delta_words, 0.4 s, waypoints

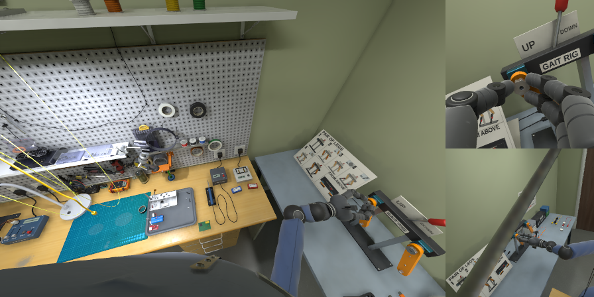R 662 682 291, 98 5 18, 13 44 -89, 15, tips 0 -20 176, 15 18 178, -15 18 177. Base. Camera 959, 0 73 69, 100 0 0

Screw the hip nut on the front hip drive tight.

R up 1 near 2 tipaway 42 cw 3 tipleft 8 close 15t500509497i500494498m500494498 B500500500
